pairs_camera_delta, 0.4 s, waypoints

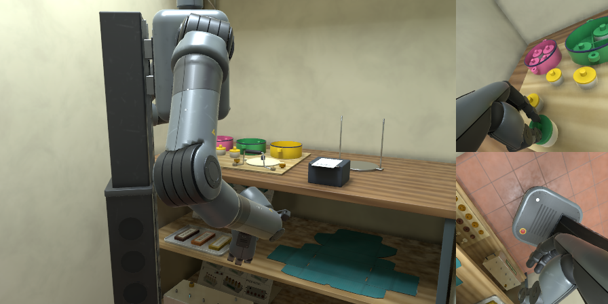R 52 261 1117, 1 15 99, -23 96 -14, 35, tips 17 21 124, 26 72 125, 6 73 124, -15 73 121. L -94 -36 1650, 1 98 20, 24 20 -95, 0, tips 16 -34 124, 24 -57 125, 6 -44 72, -13 -40 64. Base. Camera 1244, -1 -98 -21

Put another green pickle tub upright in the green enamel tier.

R: position x=+0 y=+0 z=+0 grip=-1 thumb thumb_x=+0 thumb_y=+0 thumb_z=+0 index index_x=+0 index_y=+0 index_z=+0 middle middle_x=+0 middle_y=+0 middle_z=+0 ring ring_x=+0 ring_y=+0 ring_z=+0 | L: position x=+42 y=-50 z=+42 rotation rx=+0.2 ry=+11.2 rz=+2.2 grip=-1 thumb thumb_x=+3 thumb_y=-10 thumb_z=-3 index index_x=-1 index_y=+10 index_z=-4 middle middle_x=+0 middle_y=+0 middle_z=-4 ring ring_x=+0 ring_y=+0 ring_z=-4 | base forward=+0 left=+0 turn_left=+0.0
